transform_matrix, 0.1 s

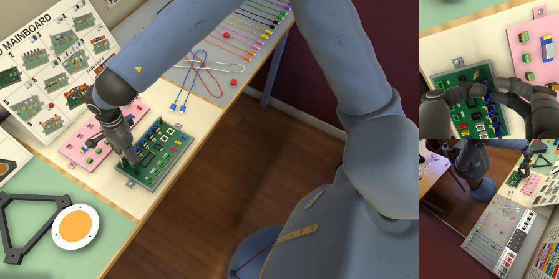R 678 103 775, -2 0 -100, 96 -29 -2, 11, tips 0 -16 154, 15 18 160, -15 17 160. Base. Camera 233 352 1618, 27 -44 -85, -83 -56 3
matrix: 0.292 0.956 -0.021 0.678 0.956 -0.292 0.001 0.103 -0.005 -0.020 -1.000 0.775; gripper: 0.011; thumb: 0.000 -0.016 0.154; index: 0.015 0.018 0.160; middle: -0.015 0.017 0.160
base: 0.000 0.000 0.000

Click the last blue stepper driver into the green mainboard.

matrix: 0.292 0.956 -0.015 0.678 0.956 -0.292 -0.004 0.102 -0.008 -0.014 -1.000 0.766; gripper: 0.020; thumb: 0.000 -0.026 0.165; index: 0.015 0.018 0.159
